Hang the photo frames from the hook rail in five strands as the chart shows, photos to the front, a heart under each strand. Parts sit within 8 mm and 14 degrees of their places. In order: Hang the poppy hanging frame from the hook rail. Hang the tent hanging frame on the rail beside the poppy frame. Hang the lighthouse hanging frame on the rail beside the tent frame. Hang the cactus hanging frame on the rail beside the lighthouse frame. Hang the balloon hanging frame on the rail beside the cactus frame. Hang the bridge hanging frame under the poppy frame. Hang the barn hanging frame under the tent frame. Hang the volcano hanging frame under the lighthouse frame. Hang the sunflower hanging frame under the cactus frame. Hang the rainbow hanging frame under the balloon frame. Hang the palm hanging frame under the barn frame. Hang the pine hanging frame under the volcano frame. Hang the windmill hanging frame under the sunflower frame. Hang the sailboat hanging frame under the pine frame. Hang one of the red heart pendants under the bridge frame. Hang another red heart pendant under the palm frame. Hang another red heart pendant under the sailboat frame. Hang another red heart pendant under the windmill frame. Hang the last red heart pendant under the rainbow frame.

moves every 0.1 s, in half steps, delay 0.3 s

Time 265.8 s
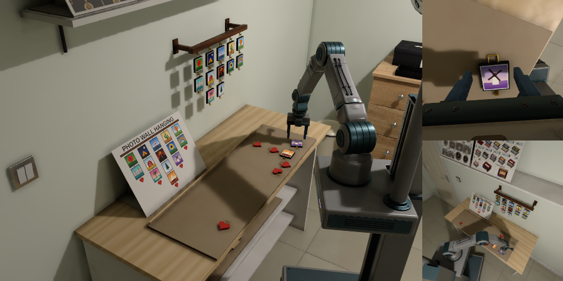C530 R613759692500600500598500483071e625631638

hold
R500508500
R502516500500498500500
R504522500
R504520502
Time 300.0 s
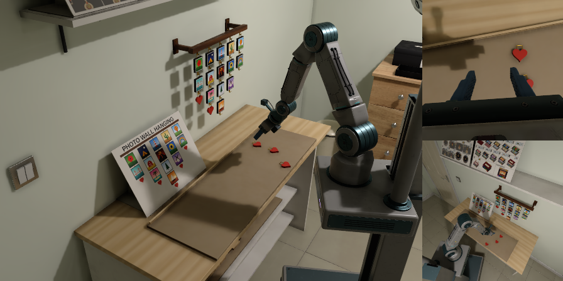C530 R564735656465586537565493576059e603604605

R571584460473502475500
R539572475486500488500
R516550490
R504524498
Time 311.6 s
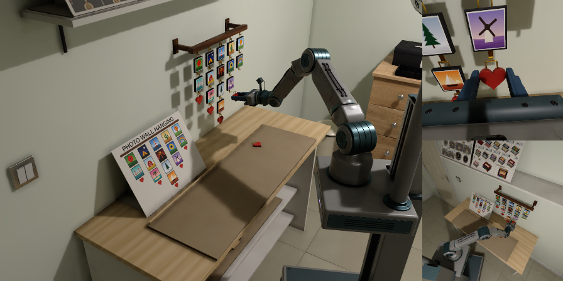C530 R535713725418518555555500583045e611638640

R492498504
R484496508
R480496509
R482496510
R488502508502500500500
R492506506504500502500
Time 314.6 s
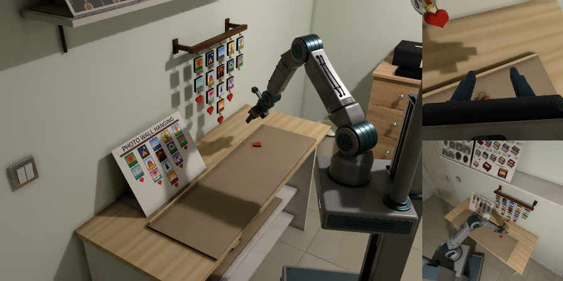C530 R557736699475582551576484563059e596620620

R507572474464502487500
R500552490
R500528498
R500510500500500500500
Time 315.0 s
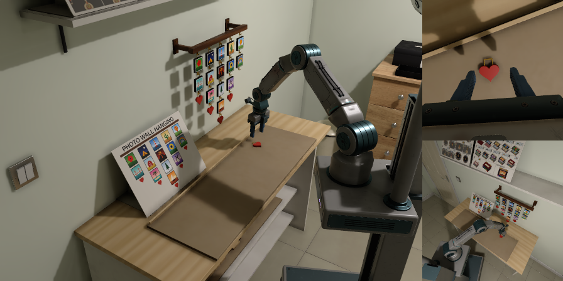C530 R562753689498600506574497567059e598633632

hold
hold
R502506496500498500500
R502514492500496500500
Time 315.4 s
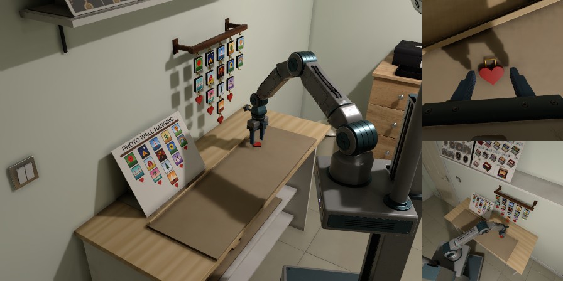C530 R562760688500600500574500567059e597640635

R502522494
R500522498
R500514500
hold
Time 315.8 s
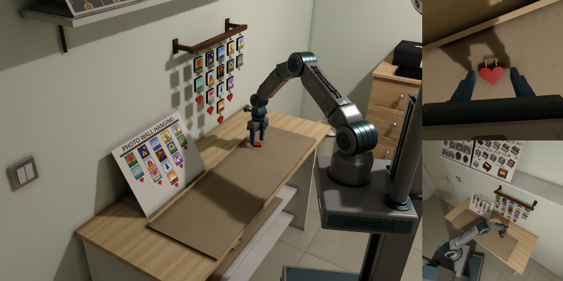C530 R562761687500600500573500568059e597641636

hold
R500500500500500500478
hold
hold
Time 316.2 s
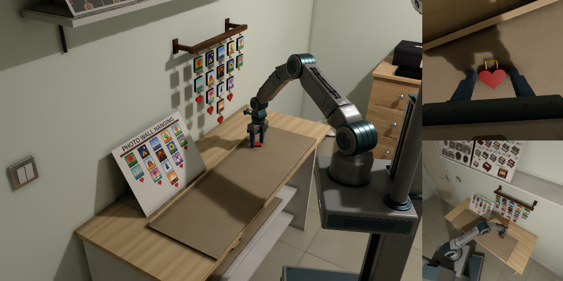C530 R562764687500600500573500569059e596642636

hold
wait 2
R500482500
R500460502502500500500
R502428514514498502500
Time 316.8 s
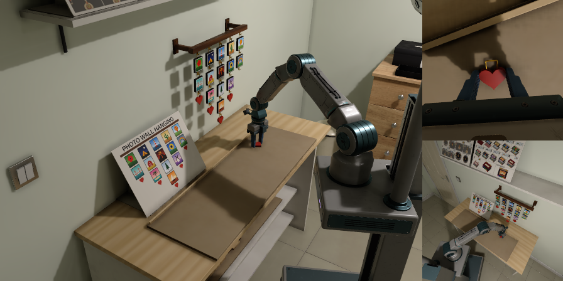C530 R562764687500600500573500569045e596642636

R501404532530498505500
R503394554554500507500
R502396572574502512500
R498400582578506520500
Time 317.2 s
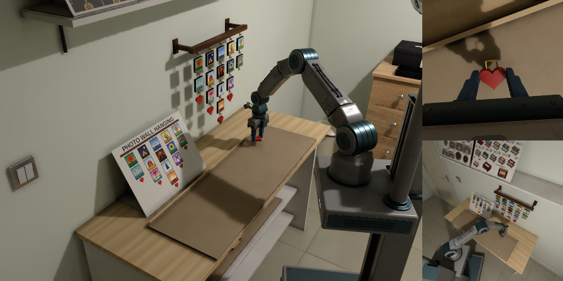C530 R562754689499600507572496569045e597636633

R496400586571506528500
R494398594561502540500
R491398598551494551500
R490410592537482555500e592496558
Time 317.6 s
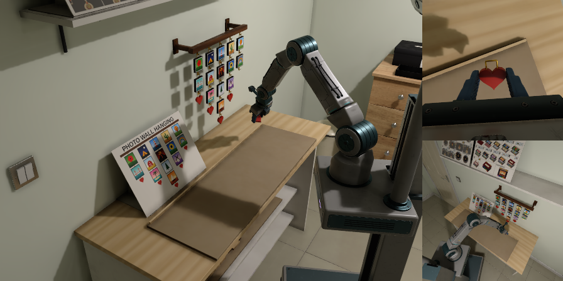C530 R562732704489584553576473559045e591620617

R484422582525472555500e620510575
R472424575521458557500e632532585
R468422571521448557500e622558587
R464424571517452546500
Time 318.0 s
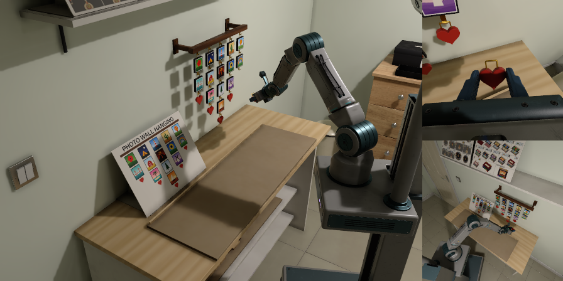C530 R560712723459554574580483557045e597618618

R460430567513462534500
R459446551510476518500
R469468533
R484484516502498502500
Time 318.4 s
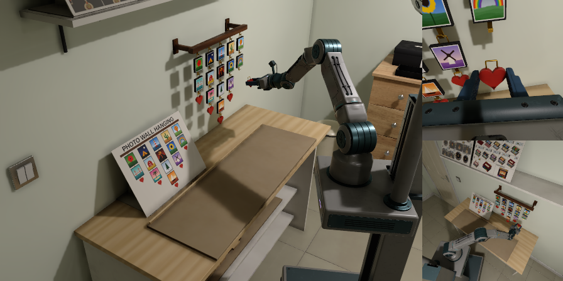C530 R553696738423524560561499579045e619627635

R494494504
hold
hold
R492498504
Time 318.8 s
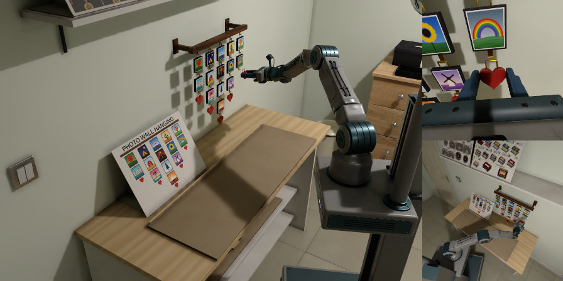C530 R547690744418518554555500584045e619635640

R484496508502500498500
R480496509
R482498508
R488502508502502502500
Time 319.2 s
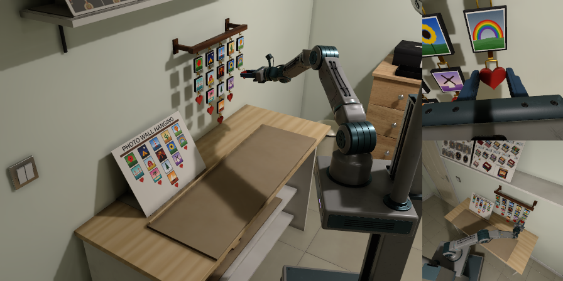C530 R546689745418518554555500584045e619636640

R492506508502500504500
R492510506506500510500
R492508504510500514500
R494510504510500514500
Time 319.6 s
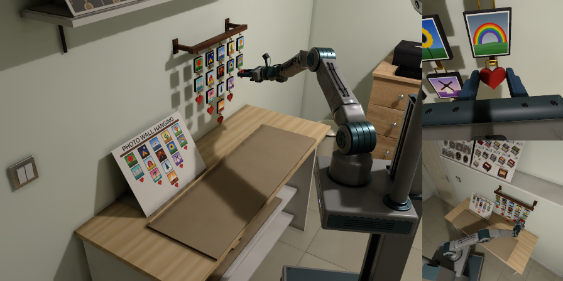C530 R543689746418517555555499583045e617638641

R496506504510500514500
hold
hold
hold
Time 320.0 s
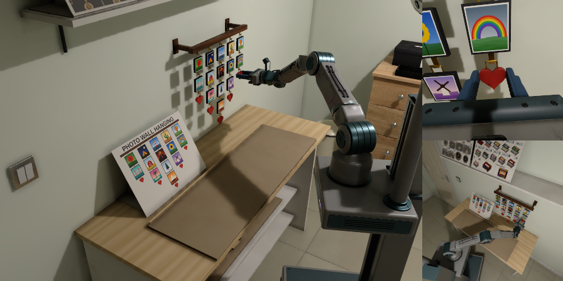C530 R542691747417506555555499583045e617643643

hold
hold
R500500500500500500514
hold
hold
